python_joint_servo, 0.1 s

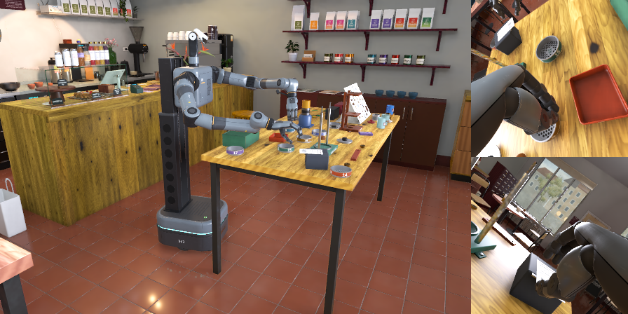R joints 27 52 -33 81 9 -17 52, 755 -341 127, 59 6 -80, 80 9 60, 38, tips 16 20 124, 26 74 125, 6 74 124, -15 74 121. L joints 68 38 -55 75 85 -73 -33, 668 79 134, 2 21 -98, -24 95 20, 0, tips 16 -40 123, 24 -51 124, 6 -51 124, -13 -52 121. Torso joints 632. Base. Camera 968 -2116 615, -27 91 -32, 96 29 0
right.servo_j([0.478, 0.914, -0.568, 1.415, 0.158, -0.291, 0.904])
right.gripper.move(0.038)
right.move_thumb(0.016, 0.020, 0.124)
right.move_index(0.026, 0.074, 0.125)
right.move_middle(0.006, 0.074, 0.124)
right.move_ring(-0.015, 0.074, 0.121)
left.servo_j([1.184, 0.667, -0.955, 1.310, 1.478, -1.271, -0.574])
left.gripper.move(0.000)
left.move_thumb(0.016, -0.040, 0.123)
left.move_index(0.024, -0.051, 0.124)
left.move_middle(0.006, -0.051, 0.124)
left.move_ring(-0.013, -0.052, 0.121)
torso.move(0.632)
base.move(0.000, 0.000, 0.000)

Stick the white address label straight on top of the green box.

right.servo_j([0.605, 0.989, -0.741, 1.246, 0.361, -0.160, 0.850])
left.servo_j([1.184, 0.667, -0.954, 1.309, 1.479, -1.271, -0.575])
left.move_thumb(0.017, -0.043, 0.123)
left.move_index(0.024, -0.049, 0.123)
left.move_ring(-0.013, -0.051, 0.121)
